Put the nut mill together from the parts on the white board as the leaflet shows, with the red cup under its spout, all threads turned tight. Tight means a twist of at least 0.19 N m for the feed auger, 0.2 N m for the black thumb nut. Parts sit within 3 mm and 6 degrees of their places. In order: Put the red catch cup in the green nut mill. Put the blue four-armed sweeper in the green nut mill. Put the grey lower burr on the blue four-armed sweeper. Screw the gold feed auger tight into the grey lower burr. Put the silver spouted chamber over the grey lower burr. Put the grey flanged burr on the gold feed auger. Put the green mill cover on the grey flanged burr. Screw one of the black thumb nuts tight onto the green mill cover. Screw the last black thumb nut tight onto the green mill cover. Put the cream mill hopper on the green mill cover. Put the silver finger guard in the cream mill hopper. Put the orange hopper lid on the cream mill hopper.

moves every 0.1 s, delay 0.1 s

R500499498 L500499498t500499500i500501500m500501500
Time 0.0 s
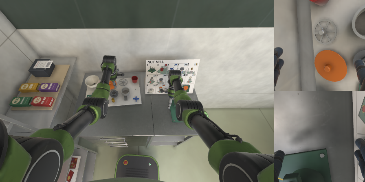C557 R564718371500600500506500600126t500425646i512574647m488574647e560632307 L455697408503588548495548412126t500575645i512426647m488426647e450635310

R499499498501503500500 L498496499499495497500t500491500i500509500m500509500
R499500498502508499500 L494492499497487493500t500488500i500512500m500512500
R498501498503513499500 L489487500495478489500t500489500i500511500m500511500
R497501497504517499500 L486483501493471486500t500489500i500511500m500511500
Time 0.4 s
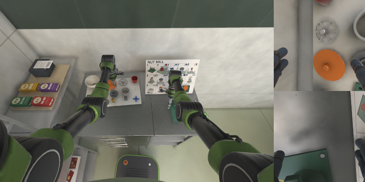C557 R564719371501600501511499599126t500425646i512574647m488574647e560633306 L454696408503589546506546411113t500566646i512436647m488436647e449634311

R496500496505519499500 L484482502492466484500t500489500i500511500m500511500
R496499496505521499500 L484482503491463484500t500489500i500511500m500511500
R496498497506522499500 L483483504491461484500t500489500i500511500m500511500
R496497497506522499500 L483484506492461485500t500494500i500503500m500503500
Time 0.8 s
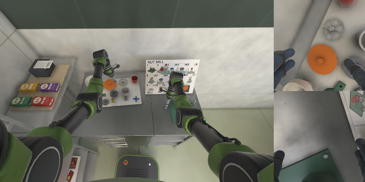C557 R562719370503600506535493594126t500425646i512574647m488574647e561638300 L449690410502592538550532420088t500553646i512448647m488448647e444630315

R496496497506521499500 L484486506492461486500t500493500i500505500m500505500
R496494496507521500500 L485486506493461487500t500497500
R495491496508521500500 L484486507493460487500t500496500i500504500m500504500
R495488495508521500500 L484486507493460488500t500497500
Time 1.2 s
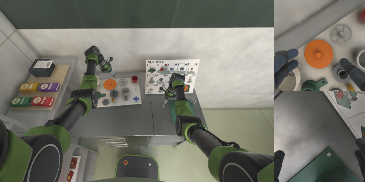C557 R561718370507599513558485580126t500425646i512574647m488574647e561644292 L443685412501595530587514452075t500546646i512454647m488454647e438627317

R495483494509521499500 L484486507492459489500t500486498i500510499m500510499
R494477492510520499500 L485487507492459490500t500500499i500501500m500501500
R494467488512518498500 L485487507493459492500t500502500i500501500m500501500
R495456483514515497500 L485487507493459493500i500497500m500497500
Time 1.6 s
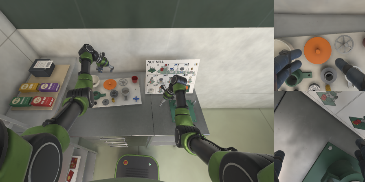C557 R559711368512597522576477560126t500425646i512574647m488574647e560650281 L437681415501598520600499500064t500539645i512459647m488459647e434626318

R501450476516512494500 L485487507493459494500
R508449468518508492500 L485487507493458494500
R519457461517503491500 L485486507494458495500
R531467456515499490500 L485486507494458496500
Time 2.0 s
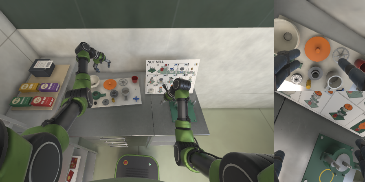C557 R560694360523589538581461543126t500425646i512574647m488574647e558656264 L431677418501599511586494550070t500544646i512457647m488457647e433626317

R540477453512495488500 L486487507494460498500
R544483452509492487500 L488488508494463499500
R545485453507490485500 L490490507495468499500
R545485454506489484500 L491491505496473500500
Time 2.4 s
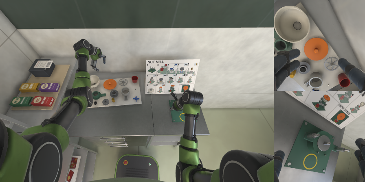C557 R574685344531579553572444541126t500425646i512574647m488574647e557659243 L426672421500600504553497585070t500544646i512457647m488457647e433625319

R545483455504489483500 L494494503497481500500
R544480455502488483500
R542479457501488483500 L499498499
R539479460500489484500 L500499498500499501500
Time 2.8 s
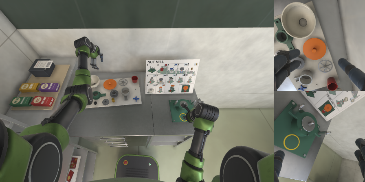C557 R590678329537569562553429546126t500425646i512574647m488574647e552658228 L424671423501600500533500594070t500544646i512457647m488457647e433623321

R533481465499491486500
R527483471498493488500
R518488480498495491500
R510494489
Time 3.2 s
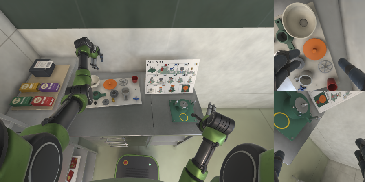C557 R602671318541563566536422552126t500425646i512574647m488574647e545656222 L424671423500600500533500595070t500544646i512457647m488457647e433623321

hold
hold
hold
hold
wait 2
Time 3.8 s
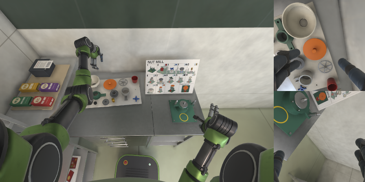C557 R603670316542562566533422553126t500425646i512574647m488574647e544656221 L424671423500600500533500594070t500544646i512457647m488457647e433623321

R501499498 L500498497
hold
hold
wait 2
B499495496
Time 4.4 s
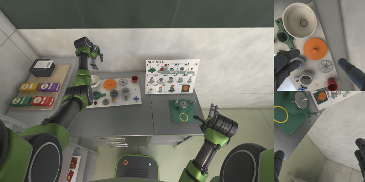C557 R603670316542562566533422553126t500425646i512574647m488574647e544656221 L424670422500600500533500594070t500544646i512457647m488457647e433623320

B498484486
B495469474
B493457464
B491450458
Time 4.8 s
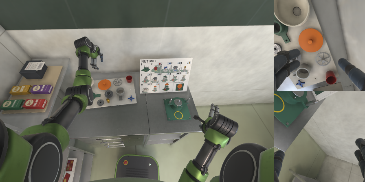C557 R606669315542562566532422553126t500425646i512574647m488574647e546656221 L426671422501600500533500594070t500544646i512457647m488457647e434623319

B491450458
B493456463
B495468472
B497483485
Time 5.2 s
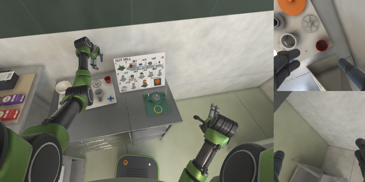C557 R602671316541563566534422553126t500425646i512574647m488574647e537656222 L422669422499600500533500594070t500544646i512457647m488457647e426623320

hold
hold
hold
hold
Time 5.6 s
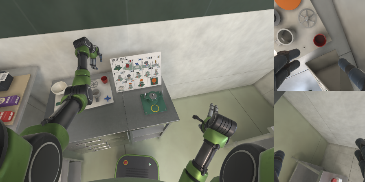C557 R603670316542562566532422553126t500425646i512574647m488574647e545656221 L423671422500600500533500595070t500544646i512457647m488457647e434623321

hold
hold
hold
hold
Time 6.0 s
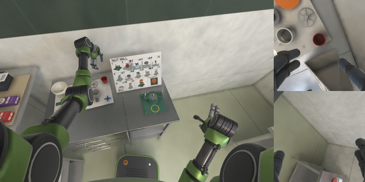C557 R603670316541562566533422553126t500425646i512574647m488574647e543656221 L424670422499600500533500594070t500544646i512457647m488457647e432623320

hold
hold
hold
hold
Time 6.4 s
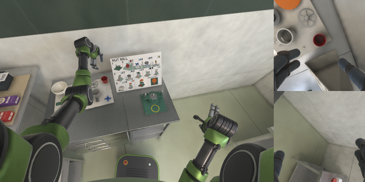C557 R604670316542562566533422553126t500425646i512574647m488574647e544656221 L424671422500600500533500594070t500544646i512457647m488457647e434623320

R502502498 L502501498
R501508498e501509501 L501507498e500507501
R500517499e501518501 L500516498e500516501
R500525499e501525501 L500525499e500523501
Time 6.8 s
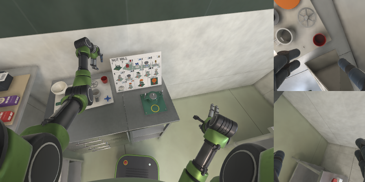C557 R603671316541562566533422553126t500425646i512574647m488574647e543655221 L424671422500600500533500594070t500544646i512457647m488457647e433622321

R500530500e500526499 L500530499e500524501
R500529499e500525499 L500528499e500524501
R500527499e500525500 L501526499e500524501
R500525498e501525501 L501524499e500524501
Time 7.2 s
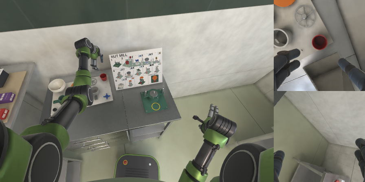C557 R603672316542562566533422553126t500425646i512574647m488574647e543655220 L424672422500600500533500594070t500544646i512457647m488457647e433622320

R501525498e501526501 L501524498e500524501
R500525498e501526501 L500524498e500524501
R500522499e502526503 L500521499e500523502
R500515499e503523504 L500514499e500519502
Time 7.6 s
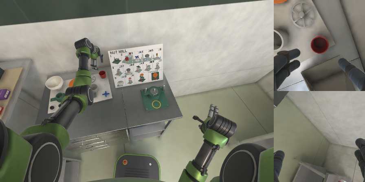C557 R603672316542562566533422553126t500425646i512574647m488574647e543655220 L424672422500600500533500594070t500544646i512457647m488457647e433622320

hold
hold
hold
hold
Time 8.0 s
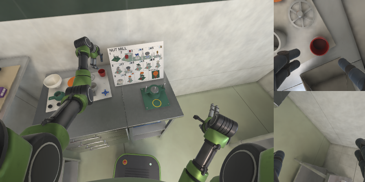C557 R603670316542562566533422553126t500425646i512574647m488574647e544656221 L424670422500600500533500594070t500544646i512457647m488457647e433623320

hold
hold
L501506501500496500500
L502513503500492500500
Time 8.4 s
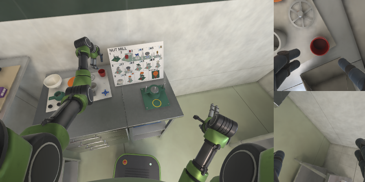C557 R603670316542562566533422553126t500425646i512574647m488574647e544656221 L424670422500600500533500595070t500544646i512457647m488457647e433623321

L503519504500489500500
L503520504500488500500
L502519503500489500500
L502516503501490500500
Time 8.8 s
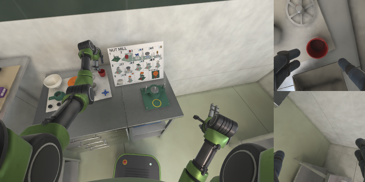C557 R603670316542562566533422553126t500425646i512574647m488574647e544656221 L425677424500600499520500598070t500544646i512457647m488457647e434622321

L501510501
L501504500
hold
hold
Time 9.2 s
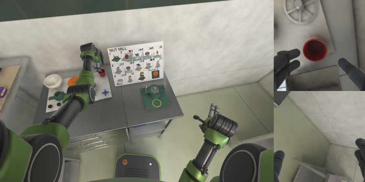C557 R603670316542562566533422553126t500425646i512574647m488574647e544656221 L425681425500600500513500599070t500544646i512457647m488457647e435622322

hold
L499505496500499500500
L498510493
L498514491
L498515492500499500500
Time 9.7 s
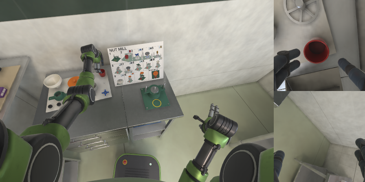C557 R603670316542562566533422553126t500425646i512574647m488574647e544656221 L425683424500600500512500599070t500544646i512457647m488457647e435623321

L499520494
L499524496
L500520498
L500513499
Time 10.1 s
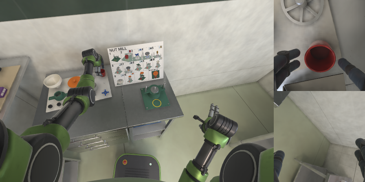C557 R603670316542562566533422553126t500425646i512574647m488574647e544656221 L424691422500600500511500599070t500544646i512457647m488457647e435625320

hold
hold
hold
Lt500496500i500504500m500504500
Lt500495500i500505500m500505500
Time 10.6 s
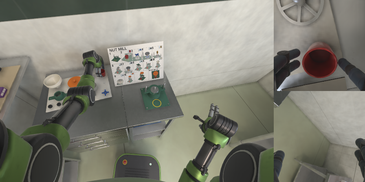C557 R603670316542562566533422553126t500425646i512574647m488574647e544656221 L424693422500600500511500599070t500544646i512457647m488457647e435624320

Li500505500m500505500
Lt500495500i500505500m500505500
Lt500495500i500505500m500505500
Lt500495500i500505500m500505500
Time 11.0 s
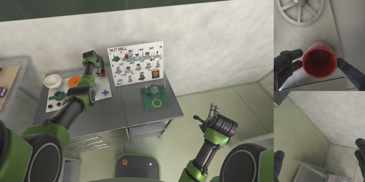C557 R603670316542562566533422553126t500425646i512574647m488574647e544656221 L424693422500600500511500599059t500538646i512463647m488463647e435624320

Lt500495500i500505500m500505500
Lt500495500i500505500m500505500
Lt500500499i500499500m500505500
Lt500499500i500501500m500501500
Lt500494499i500504500m500503500
Lt500489498i500508499m500505499
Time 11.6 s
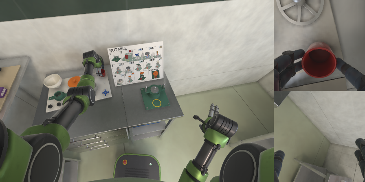C557 R603670316542562566533422553126t500425646i512574647m488574647e544656221 L424693422500600500511500599052t500535646i512465647m488468647e435624320

Lt500487497i500509498m500508498
L500498499i500509498
L500496499i500510498m500509498
L500491499
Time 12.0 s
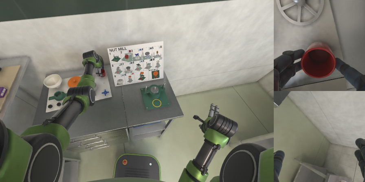C557 R603670316542562566533422553126t500425646i512574647m488574647e544656221 L424693422500600500511500599049t500532645i512466647m488468646e435624320

L500486498
L501483498
L501482498
L500486499
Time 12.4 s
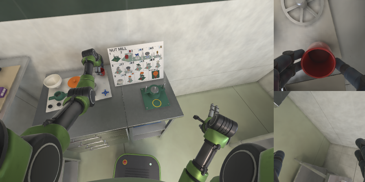C557 R603670316542562566533422553126t500425646i512574647m488574647e544656221 L424689422500600500511500599049t500532645i512466647m488468646e435625319

L500492499
hold
hold
hold
L503497489
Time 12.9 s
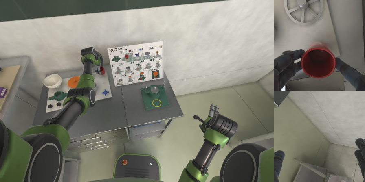C557 R603670316542562566533422553126t500425646i512574647m488574647e544656221 L424686422500600500511500599049t500532645i512466647m488468646e435625319

L507495478
L513492463
L517489452
L520488443500502500500
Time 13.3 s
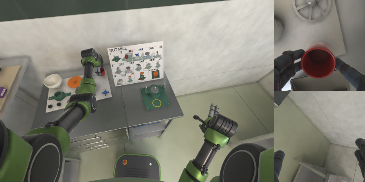C557 R603670316542562566533422553126t500425646i512574647m488574647e544656221 L426685416500600500511500599049t500532645i512466647m488468646e437632312

L523488439500503500500
L528489439499505500500
L533491442499507500500
L542495449499510500500
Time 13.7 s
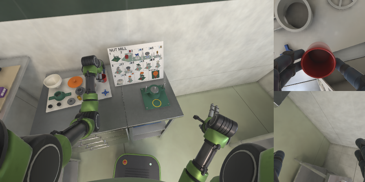C557 R603670316542562566533422553126t500425646i512574647m488574647e544656221 L434681396500600501514499599049t500532645i512466647m488468646e441647295

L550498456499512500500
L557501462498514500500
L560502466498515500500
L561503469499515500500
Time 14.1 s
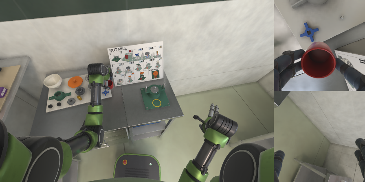C557 R603670316542562566533422553126t500425646i512574647m488574647e544656221 L451680380499600501528499596049t500532645i512466647m488468646e446653281

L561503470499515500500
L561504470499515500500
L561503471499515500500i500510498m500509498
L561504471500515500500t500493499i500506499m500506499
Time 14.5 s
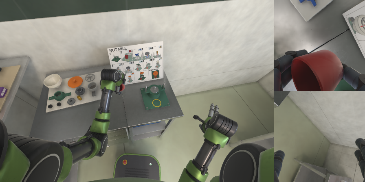C557 R603670316542562566533422553126t500425646i512574647m488574647e544656221 L473681369499600500545501589034t500525643i512473645m488474645e451655274

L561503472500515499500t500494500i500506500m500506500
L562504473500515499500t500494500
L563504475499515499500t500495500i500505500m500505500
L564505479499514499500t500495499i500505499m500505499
